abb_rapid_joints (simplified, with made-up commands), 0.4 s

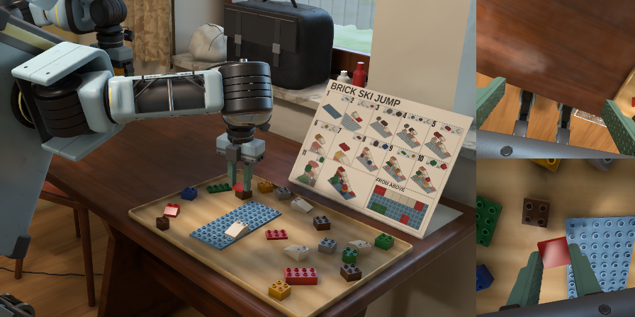R joints -46 122 55 105 92 -66 37, 491 -345 65, 1 0 -100, 12 -99 0, 31. L joints 129 20 -85 106 102 -95 87, 431 32 245, 0 0 -100, 0 -100 0, 110. Torso joints 381. Base. Camera -590 -1144 711, 74 55 -39, 60 -80 2
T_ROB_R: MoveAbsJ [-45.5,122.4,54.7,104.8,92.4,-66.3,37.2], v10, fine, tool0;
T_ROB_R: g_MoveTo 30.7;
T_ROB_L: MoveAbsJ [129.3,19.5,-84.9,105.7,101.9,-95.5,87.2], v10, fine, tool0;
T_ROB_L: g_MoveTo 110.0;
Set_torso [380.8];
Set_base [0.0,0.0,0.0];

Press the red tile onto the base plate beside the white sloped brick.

T_ROB_R: MoveAbsJ [-37.8,100.7,48.2,123.1,83.1,-71.9,42.3], v300, fine, tool0;
T_ROB_R: g_MoveTo 0.0;
T_ROB_L: MoveAbsJ [129.2,19.5,-85.0,105.7,101.7,-95.4,87.2], v10, fine, tool0;
Set_torso [381.8];
